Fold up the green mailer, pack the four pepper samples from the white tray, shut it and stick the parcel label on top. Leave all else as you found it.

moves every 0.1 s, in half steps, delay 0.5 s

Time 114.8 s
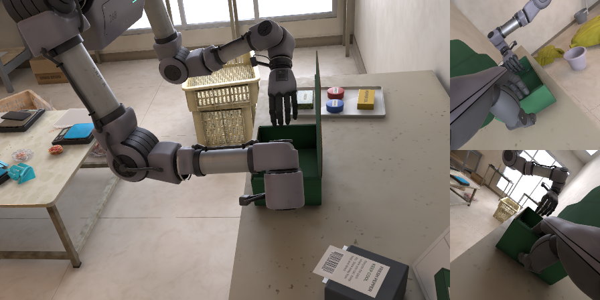C533 R510668455501594533506466594004t516540621i522559624m505558624r488559620l469561609e437619442 L518654524498598481512519597042t515482624i523425625m505425625r487424622l466424609e447623568

Rt499499500i500499500m500500499r500501500l500501500
Rt499499500i500501500m500501500l500502500 Lm500498502
Rt499498500r500502500l500502500
Ri500501500m500501500l500502500
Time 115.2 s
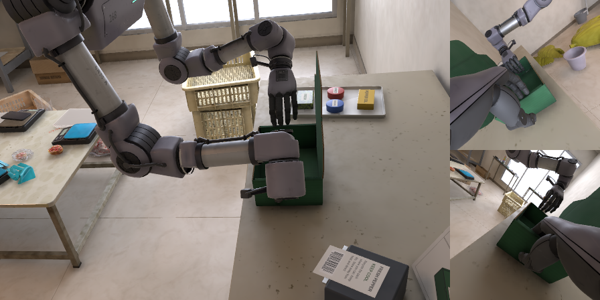C533 R511669455501598521505479598003t516541621i522559624m505559624r488559620l469560609e439619449 L518654523498598481512519597042t515482624i523425625m505425625r487424622l466424609e447623568

Rt499498500i500503500m500503500r500504500l499504500 Lm500498502
Rt499490502i501508501m500507501r499507500l499507500
R498500501t499483503i501512501m500511502r499511501l498510500
Rt499481502i501513501m500512501r499512501l498511500
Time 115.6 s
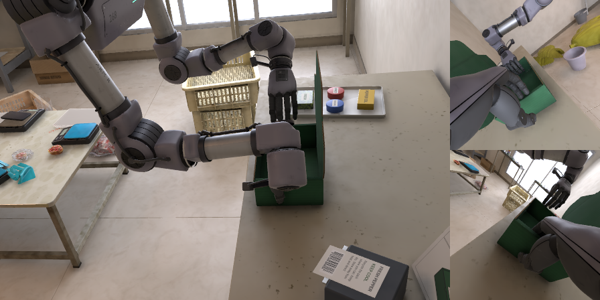C533 R512670455501599516504484599007t516538621i522561624m505560624r488560620l469561609e439619450 L518654524498598481512519597042t515482624i523425625m505424625r487424622l466424609e447623568

Rt500488501i501508500
Rt500495500i500503500
Rm500502500
hold
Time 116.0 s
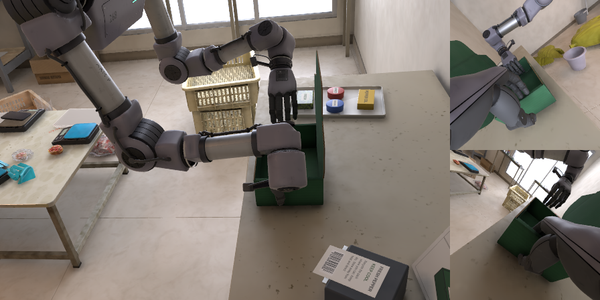C533 R512670456501599516504484599018t515533622i522566625m505565624r488565621l468567609e439619450 L518654524498598481512519597043t515482624i523425625m505424625r487424622l466424609e447623568

R497496499
R497472499500506500500
R497444499500512500500
R497428499503514501500
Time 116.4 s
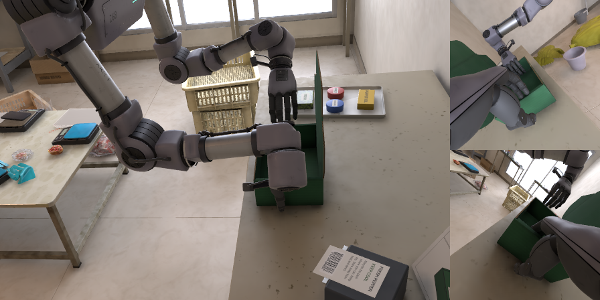C533 R512670456501599516504484599043t515518624i523576625m505575625r487576621l466576609e439619450 L518654524498598481512519597043t515482624i523425625m505424625r487424622l466424609e447623568

R496430495503512501500
R490448471503508501500 Lm500499502
R485472452
R485500459500502500500
R493520483
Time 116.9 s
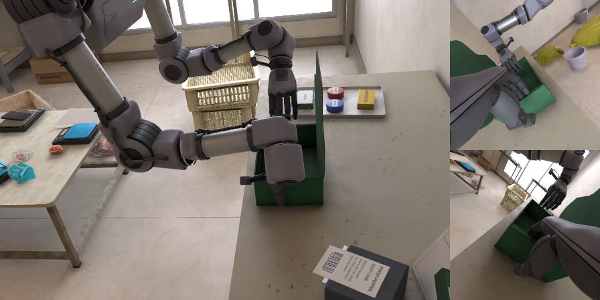C533 R512660456502599516511484598043t515518624i523576625m505576625r487576621l466576609e437620450 L518654524498598481512519597043t515482624i523425625m505424625r487424622l466424609e447623569

R498532501
R498536501
R498536501m500501501
R496532502 Lm500497502
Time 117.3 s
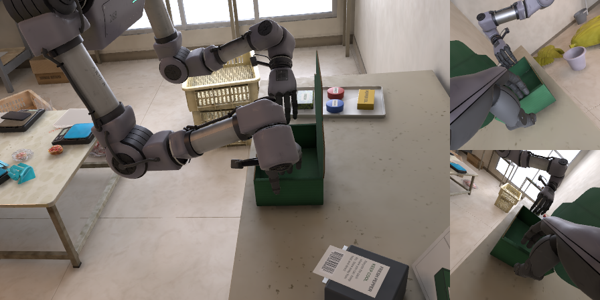C533 R509653448503599517514483597043t515518624i523576625m505576625r487576621l466576609e433620442 L518654523498598481512519597042t515482624i523425625m505425625r487424622l466424609e447623569

R497522503i500498502 Lm500496502
R497510503i500497502
R497508503 Lm500496502
Rm500502501
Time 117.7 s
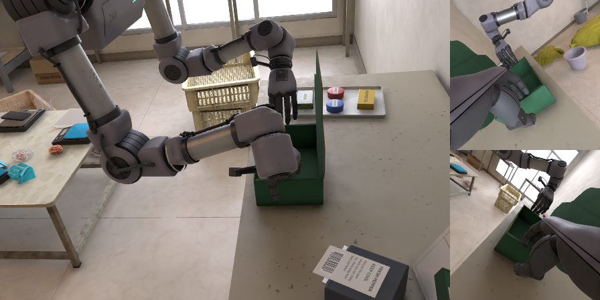C533 R510655448503598520514480597043t515518624i523577624m505575624r487576621l466576609e433620441 L518654523498598481512519597042t515482624i523425625m505426625r487424622l466424609e447623569

hold
hold
R495488478 L500488526
R491466458497500499500t500498501i500500501m500504501r500502500l500502500 L503470550505498502500t500502500i500497500m500494502r500498500l499497500
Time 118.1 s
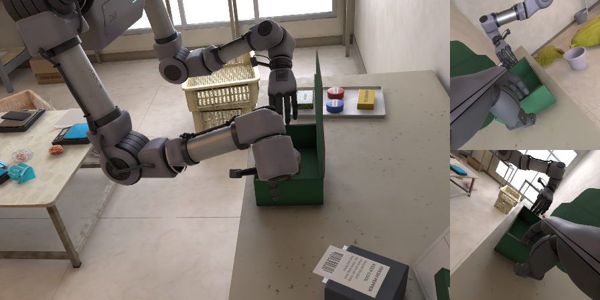C533 R509654448502598519514481597043t515518624i523576626m505575625r487576621l466576609e433620441 L518654524498598481512519597042t515482624i523425625m505424625r487424622l466424609e447623569

R489448463502492488500t500495501i500505500m500506500r500505500l499505500 L509484570507486506500t500506500i501494500m500494500r499494500l499495500
R486446482507482480500t500492500i501509499m500507499r499509500l498508500 L516514576506472510500m500497499l499495500
R481450497511478474500t500490500i501511499m500509499r499510500l498510500 L516534582508464514500l499496500
R480452499511478474500t500489499i501511499m500510499r499511500l498510499 L517536584510464513500m500501499r500499500l500499500
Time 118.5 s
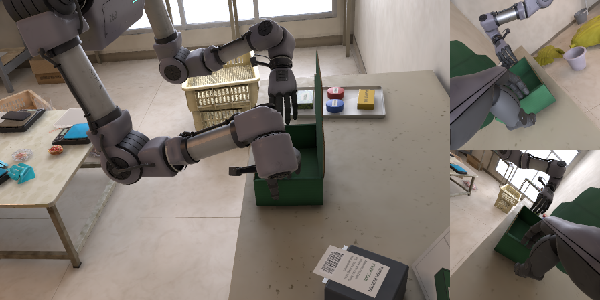C533 R509653447502598518514482597043t515518624i523575626m505576626r487576621l466576609e433620440 L518653525498598482512519597043t515482624i523425625m505422626r487424622l466424609e447623571

R484452498511478474500t500488500i501511500m500511500r499511500l498509498 L518532586511464511500t500504500i500497500m500498499r500497500l499497500
R485450495511478474500t500488500i501511500m500511500r499511500l498508497 L518532592510464509500t500507500i501493500m500494499r499494500l499496501
R483450496513476473500t500489500i501511500m500511500r499510500l498508497 L520530602511462506500m500494500l499497501
R482450499513476473500t500490499i501508500m500511500r499509500l498508496 L519528605511462506500t500500501i500500501m500500501r500500501l500501500
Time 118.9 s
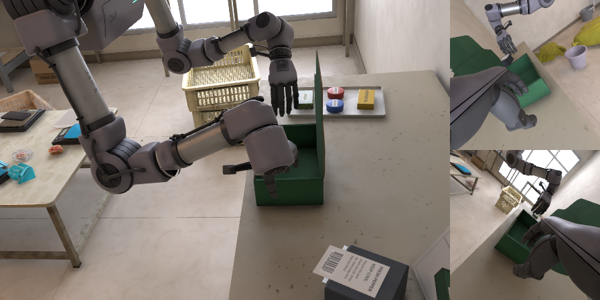C533 R507644442510597521505478598055t515512625i524581626m505583625r486582622l464583609e429619429 L520653538495599485499515599053t515487624i524419625m505418626r486419622l465419609e448619589

R484452498512478476500t500492499i501507499m500508500r499507500l499506497 L518524603510464504500t500501500i500499500m500499500r500499500l500498500
R486454497510480477500m500505500r499506500 L521518604510466503500t500504500i500496500m500496500r500496500l499494498
R490470497508486484500 L521516608511466500500t500508500i501492500m500492500r499492500l498491498
L520514606510466498500t500501500i500499500m500499500r500499500l500499500
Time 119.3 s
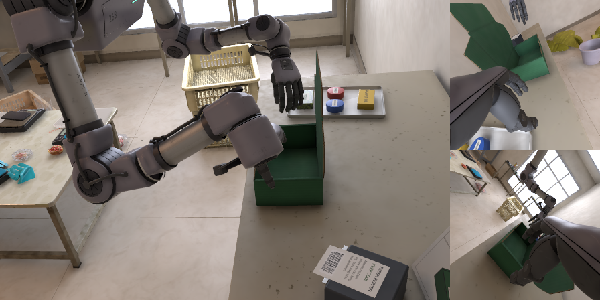C533 R504633442525592531485472595084t515497625i525596626m505596625r485596622l462595607e423616418 L524660557490599490472507596062t515492624i524414625m505414625r486414622l464414610e446611606

Ri500501500 L522510610512466497500t500501500i500499500m500499500r500499500l500499500
L523504609511468495500t500503500i500497500m500496500r500496500l499498499
L524502607510470494500t500508500i501492500m500491500r499492500l499493497
L523500607510472494500t500501500i500499500m500498500r500499500l500499500
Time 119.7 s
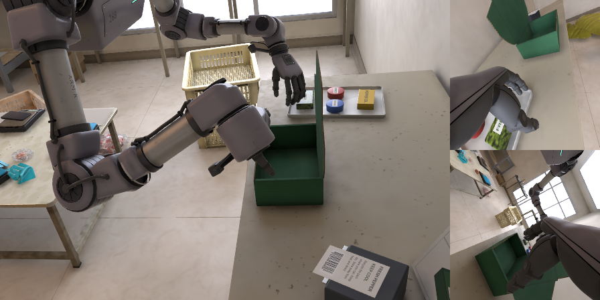C533 R501622442535583542465470589096t515488623i526605625m505606625r484606622l460602603e420611409 L529664581489599495446498584072t515497624i525409625m505409626r485409622l463409608e445600620

L524494605510472494500t500501500i500499500m500498500r500499500l499497499
R500500500 L526488606511472491500t500503500i500497500m500497500r500497500l499496498
L529482603511474489500t500509499i501494500m500493500r499492500l498493497
L529476603512476487500t500510498i501492499m500491499r499490500l498492496
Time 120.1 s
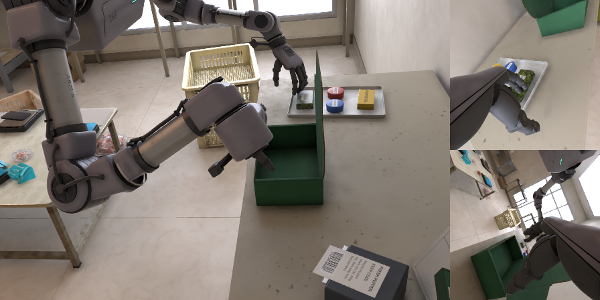C533 R501622442535583543464469588096t515487623i526604625m505606625r484607622l460602603e420611409 L533665601492600499430495571078t515499624i525407625m505406625r485406622l463409608e445589630

L530474600512476487500t500507499i501494499m500494500
L528476594510478487500
L519484561505484491500
L507494523
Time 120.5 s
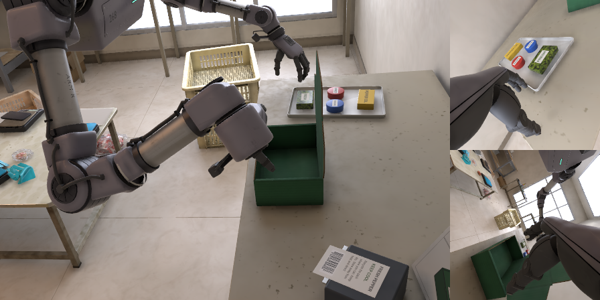C533 R501622442535583543464469588096t515487623i526604625m505606625r484607622l460602603e420611409 L539664624497600505417495555087t515504624i525402625m505401626r485402622l462405607e447580636

L501502502502500499500
hold
hold
hold
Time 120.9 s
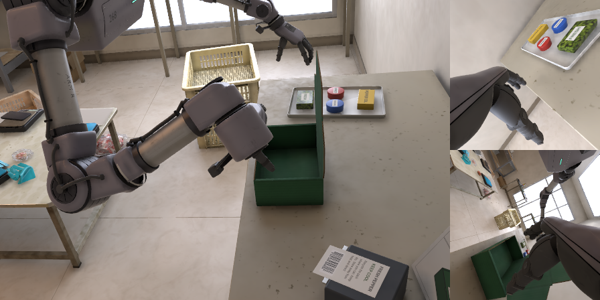C533 R501622442535583543464469588096t515487623i526604625m505606625r484607622l460602603e420611409 L546658644505599512408500540096t515513623i526395624m505394625r484394622l460398603e450574639

Lr500502500
Lr502521500l502508504
Lr504549487l508536505
Lr505561458l512560486
